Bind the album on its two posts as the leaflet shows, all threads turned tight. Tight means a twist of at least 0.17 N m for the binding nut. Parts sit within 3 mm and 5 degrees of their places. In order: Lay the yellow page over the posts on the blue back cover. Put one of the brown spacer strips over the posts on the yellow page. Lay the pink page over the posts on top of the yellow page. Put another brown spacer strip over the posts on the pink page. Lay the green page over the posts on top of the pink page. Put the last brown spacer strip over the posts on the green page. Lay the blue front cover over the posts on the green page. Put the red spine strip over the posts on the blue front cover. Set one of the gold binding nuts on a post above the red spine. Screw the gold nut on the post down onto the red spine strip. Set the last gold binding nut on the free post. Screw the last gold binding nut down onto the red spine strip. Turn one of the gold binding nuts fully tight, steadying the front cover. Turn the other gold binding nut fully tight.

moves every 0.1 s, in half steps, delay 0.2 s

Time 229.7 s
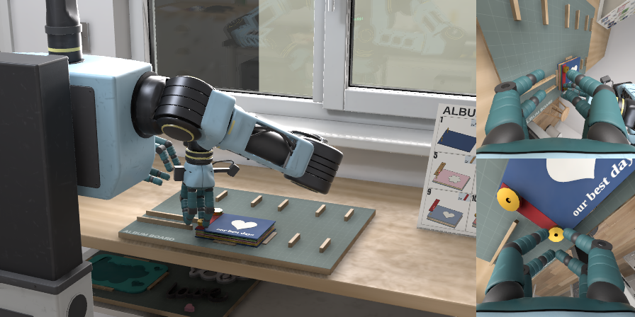C517 R475660661492600499506500400018t518484631i519518631m481507627r481492627e533613609 L456644700572562470555422471031t519523631i519476631m481476631r481524631e342615696

R507500520500650500500
R510500517502648501500
R514498514502648501500t500506498i500485495
R517498511502650501500
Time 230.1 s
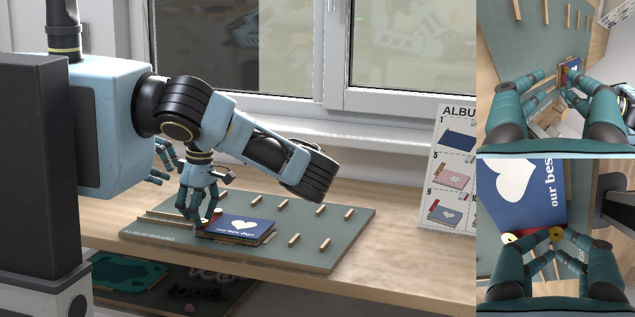C517 R476660664494600505430499429018t518484631i519518631m481507627r481492627e531617607 L456644700572562470555422471031t519523631i519476631m481476631r481524631e343615696

R519498508500650500500
R521500502500650500500
R520500498500642500500
R514500497501604498500t500509497i500488495
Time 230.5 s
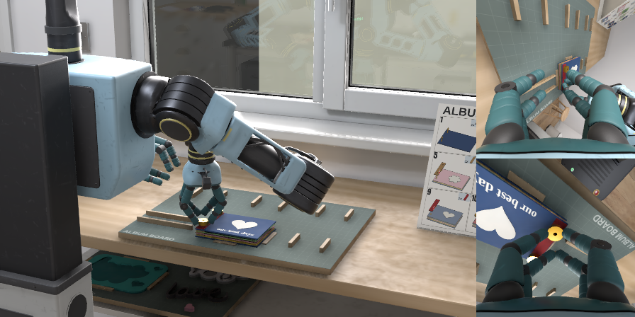C517 R479660666500600508400499504018t518482631i519517631m481507627r481492627e528622606 L456644700572562470555422471031t519523631i519476631m481476631r481524631e343615696

hold
hold
R500498500500506500500
hold
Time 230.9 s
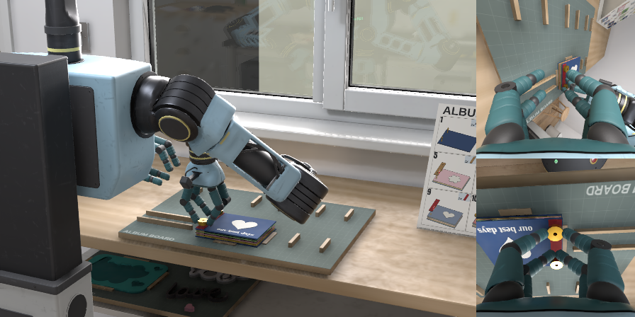C517 R481660666504600507412500548018t518482631i519517631m481507627r481492627e526625605 L456644700573562470555422471031t519523631i519476631m481476631r481524631e342615696

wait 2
Rt500504499i500494498m500499500
R498498499500490500500t500499500i500499500m500501500r500501500
R493498501500452500500t500498500i500502500m500502500r500498500
R486498503500408500500t500496500i500504500m500504500r500495500
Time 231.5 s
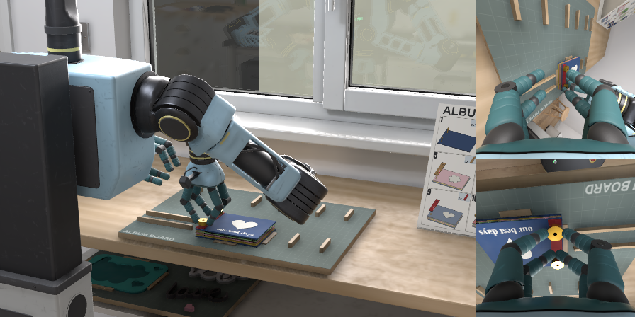C517 R481660666504600507412500548019t518482631i519517631m481507627r481492627e526625605 L456644700573562470555422471031t519523631i519476631m481476631r481524631e343615696

R480498501500372500500t500495500i500506500m500510502r500490502
R479498498500358500500t500494500m500512503r500489503
R479498494500352500500t500498500i500503500m500511503r500490503
R480498490500350500500m500508502r500493502
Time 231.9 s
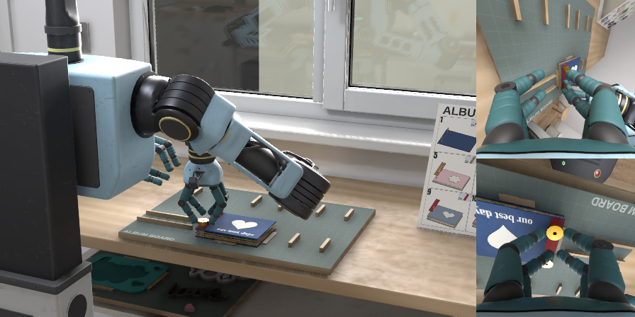C517 R479659666500600507400500501028t519477631i519521631m481512628r481487628e529621606 L456644700573562470555422471031t519523631i519476631m481476631r481524631e343615696

R482500486500350500500m500505501r500495501
R483500482502350501500
R488500478500350500500
R492498477500350500500
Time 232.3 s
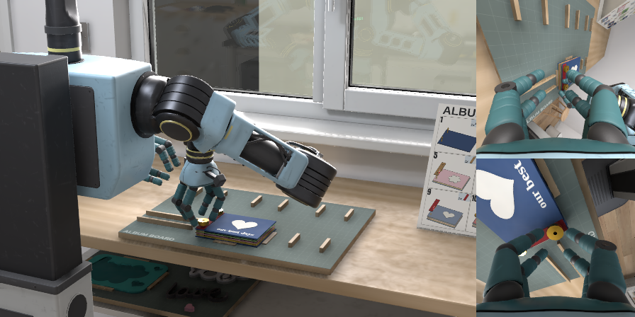C517 R475659664494600504440500420031t519476631i519523631m481522631r481478631e531616608 L456644700573562470555422471031t519523631i519476631m481476631r481524631e342615696

R497498475500352500500m500501500
R503498477500352500500
R507500477500350500500
R511500479500350500500
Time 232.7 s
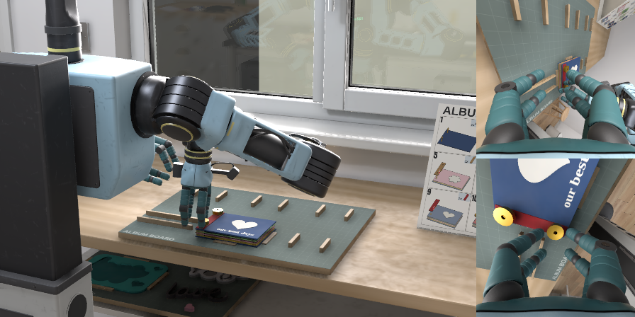C517 R475659661493600498519500402031t519476631i519523631m481523631r481477631e533612609 L456644700573562470555422471031t519523631i519476631m481476631r481524631e342615696

R514500482500350500500
R517498485500350500500
R519498491500350500500
R520498493500350500500
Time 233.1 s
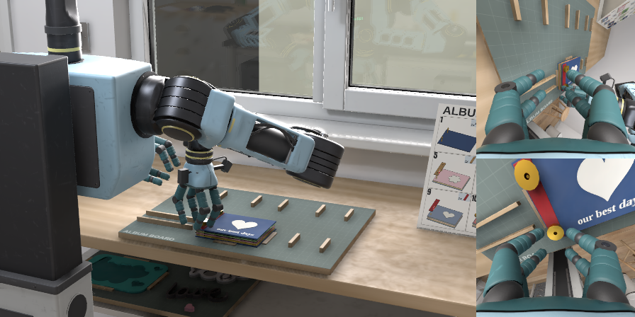C517 R476659658495600494580500440031t519476631i519523631m481523631r481477631e535608610 L456644700573562470555422471031t519523631i519476631m481476631r481524631e342615696

R520500498500350500500
R521500502500350500500
R519500508500350500500
R519498512500352500500
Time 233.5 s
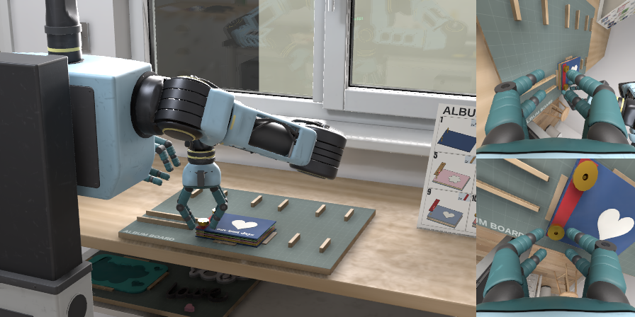C517 R480659657501600492598500520031t519476631i519523631m481523631r481477631e537605611 L456644700573562470555422471031t519523631i519476631m481476631r481524631e342615696

R515498517501352498500
R510498517501350498500
R505500519501350498500
R501500520500350500500
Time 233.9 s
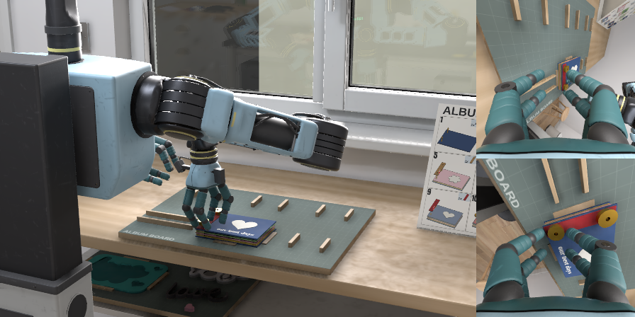C517 R483659660507600497542500591031t519476631i519523631m481523631r481477631e537601612 L456644700573562470555422471031t519523631i519476631m481476631r481524631e342615696

R498500521500350500500
R494498519500358500500
R495498513501396498500
hold
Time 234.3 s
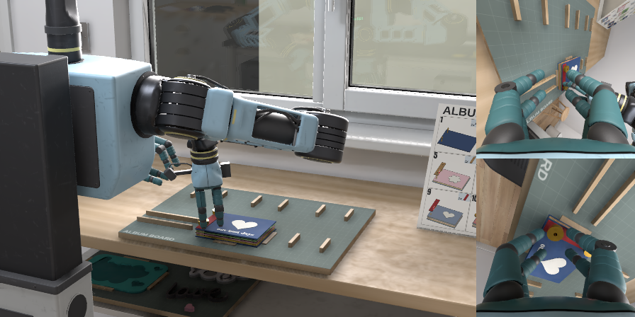C517 R483659663507600502470500595031t519476631i519523631m481523631r481477631e538598613 L456644700573562470555422471031t519523631i519476631m481476631r481524631e342615696

R497498501500478500500
hold
R499500497
hold
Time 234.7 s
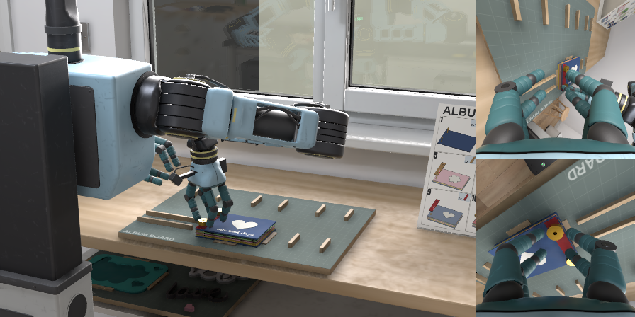C517 R483659665506600505439500579031t519476631i519523631m481523631r481477631e538598614 L456644700573562470555422471031t519523631i519476631m481476631r481524631e342615696

Rt500505500i500495500m500496500r500504500
hold
R502500494500526500500t500505500i500495500r500504500
R505500489500570500500t500505500i500495500m500496500r500504500
R505500483500612500500t500501500i500499500m500496500r500504500
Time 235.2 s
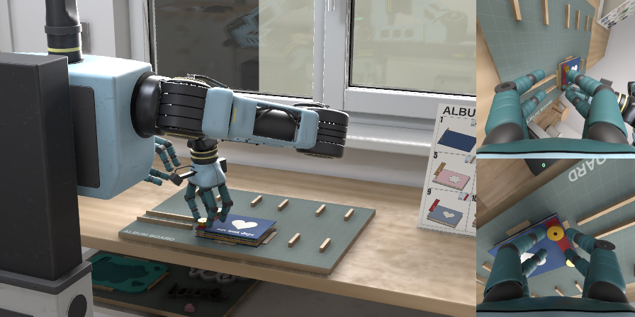C517 R483659664506600504441500581023t519480631i519520631m481520631r481480631e538598614 L456644700573562470555422471031t519523631i519476631m481476631r481524631e342615696

R504500480500636500500t500501499i500498499m500499500r500501500
R501500477500646500500t500504499i500493498m500496499r500504499
R496500477500650500500t500508498i500488496m500492497r500509497
R492500477500650500500t500509497i500486495m500489496r500511496
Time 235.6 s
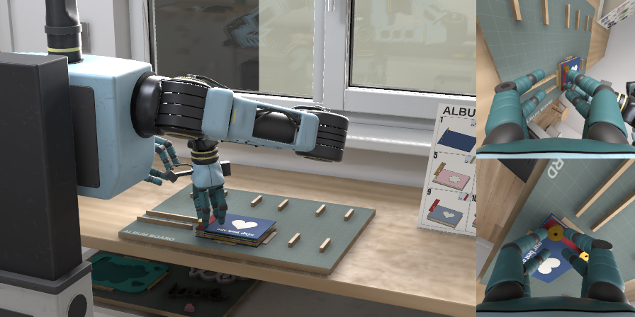C517 R484660662507600500494500600022t518481631i519519631m481517631r481483631e538600613 L456644700573562470555422471031t519523631i519476631m481476631r481524631e342615696

R487500479500650500500
R483500482500650500500t500510497i500485495m500494498r500506498
R480500485500650500500t500509497
R478498491500650500500e494516498
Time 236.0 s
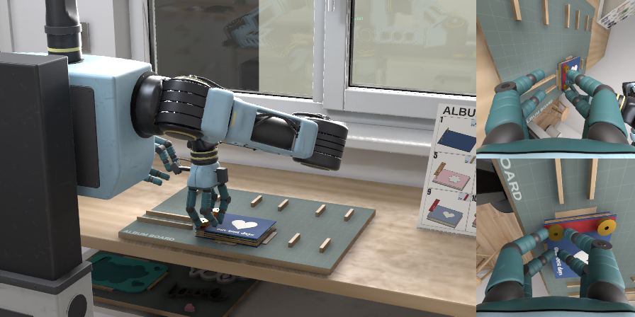C517 R482660658505600494577500564019t518483631i519518631m481508627r481493627e537604611 L456644700573562470555422471031t519523631i519476631m481476631r481524631e342615696

R478498495500650500500
R477498499500650500500
R477500504500650500500
R480500507500650500500
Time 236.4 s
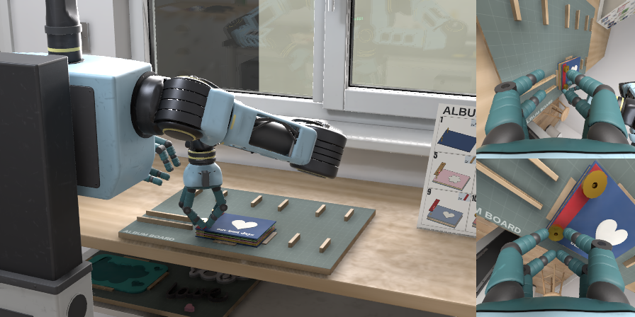C517 R479660657499600492599500485019t518483631i519518631m481507627r481494627e536607611 L456644700573562470555422471031t519523631i519476631m481476631r481524631e342615696

R482500512500650500500
R485500515500650500500
R489498517502650501500
R492498519502650501500
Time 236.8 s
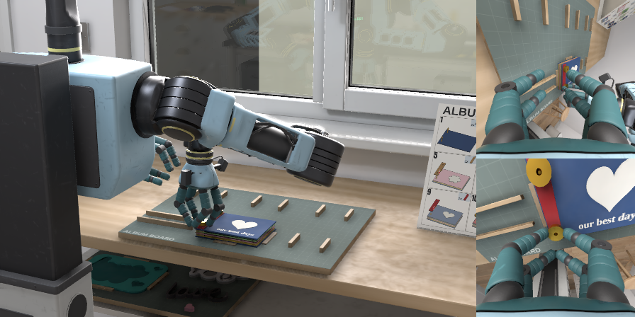C517 R476660659494600495564500423019t518483631i519518631m481507627r481494627e534611610 L456644700573562470555422471031t519523631i519476631m481476631r481524631e342615696

R496498520502650501500
R501500520500650500500
R505498519500650500500
R510498517500650500500
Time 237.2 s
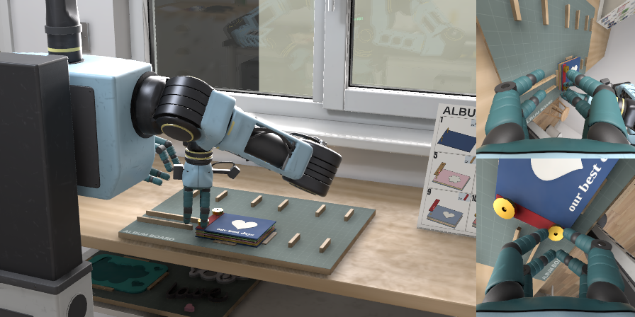C517 R475660662492600501485500401019t518483631i519518631m481507627r481494627e532615608 L456644700572562470555422471031t519523631i519476631m481476631r481524631e342615696

R514498514502650501500
R517500511502650501500
R519498508500650500500
R520498504500650500500
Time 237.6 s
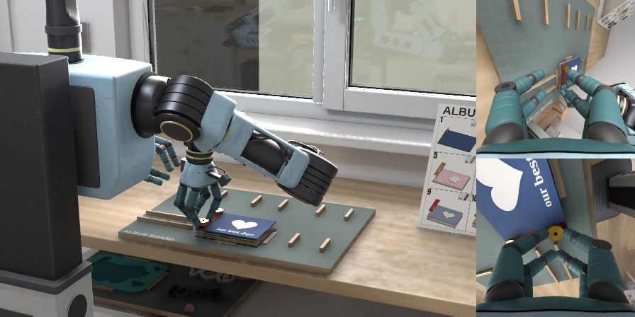C517 R477660665496600506417500445019t518483631i519518631m481507627r481494627e530619607 L456644700572562470555422471031t519523631i519476631m481476631r481524631e342615696

R520498498500650500500
R517498496500624500500
R510500496501580498500
R505500498501538498500
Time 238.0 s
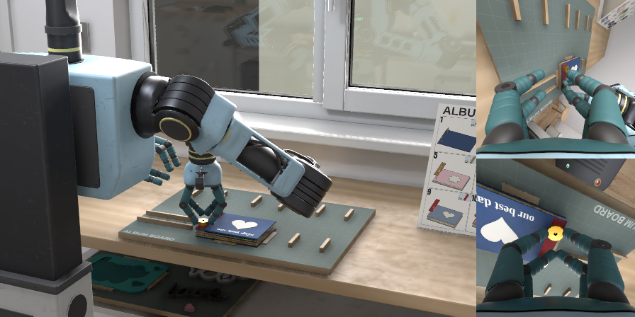C517 R480660666501600507403500525019t518483631i519517631m481507627r481494627e527624605 L456644700572562470555422471031t519523631i519476631m481476631r481524631e343615696

hold
hold
hold
R498498499t500507498i500489496r500501499
